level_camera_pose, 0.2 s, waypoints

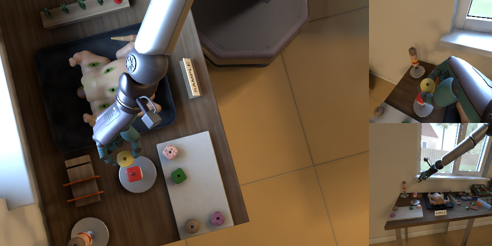R -123 1094 37, 21 80 -56, -94 0 -35, 18, tips 15 24 124, 15 69 125, 7 45 63, -10 42 56, -22 42 51. Camera 1333, 0 99 10, 100 0 0
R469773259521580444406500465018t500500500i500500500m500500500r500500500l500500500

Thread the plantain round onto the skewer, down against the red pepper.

R470774255521580444406500465002t501510497i501490497m500500501l501500500
